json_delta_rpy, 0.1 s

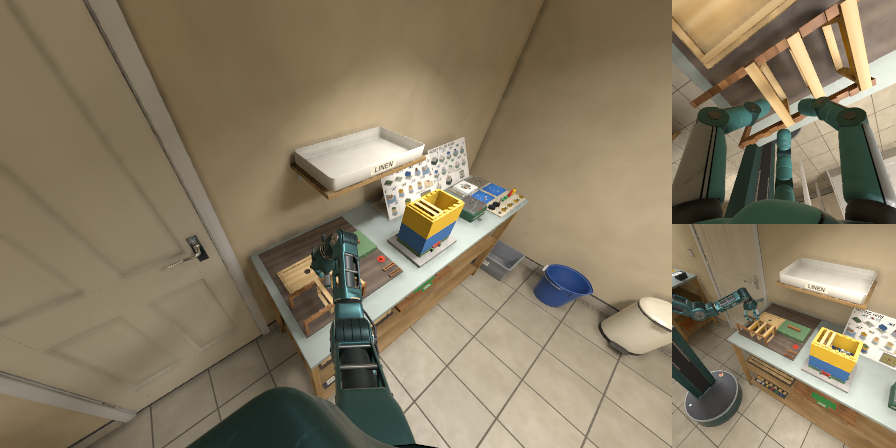R 333 486 1033, 5 0 -100, 50 -86 3, 37, tips 0 -27 153, 23 14 153, -24 14 153. Base. Head 55 42. Camera 79 69 1741, 43 61 -67, 82 -57 0

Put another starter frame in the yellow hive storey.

{"arm": {"position": {"x": -5.5, "y": 0.0, "z": -11.2}}}
